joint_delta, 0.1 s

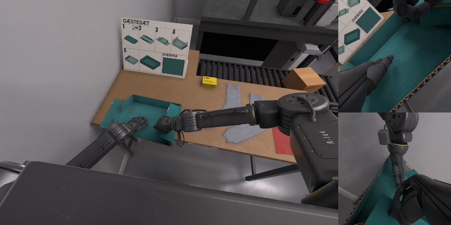R joints 70 21 -115 103 34 -26 38, 373 80 866, 3 11 -99, 24 96 11, 0, tips 15 38 83, 16 48 87, 5 36 57, -8 34 52, -18 34 47. L joints -12 35 -23 115 11 -58 28, 374 207 799, -8 1 -100, -99 15 8, 25, tips 47 -87 62, 22 -120 81, 4 -128 86, -15 -122 82, -34 -103 71. Torso joints 819. Base. Head 8 59. Camera 119 10 1474, 51 7 -86, 14 -99 0

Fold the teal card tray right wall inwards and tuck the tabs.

R495503502500495504500500t501498504i500495499m500500498r500500498l500500498 L512500494488518481494485t500500500i500500500m501515514r500501500 B500500500
